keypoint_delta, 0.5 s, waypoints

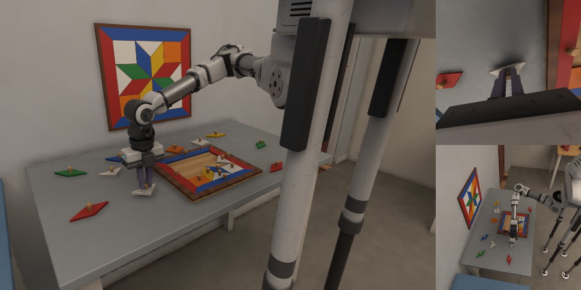R -207 414 677, -1 100 0, 77 0 63, 12. Base. Camera 449, 1 38 92, 100 -3 0

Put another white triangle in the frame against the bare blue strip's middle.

R538453584510500506493500490
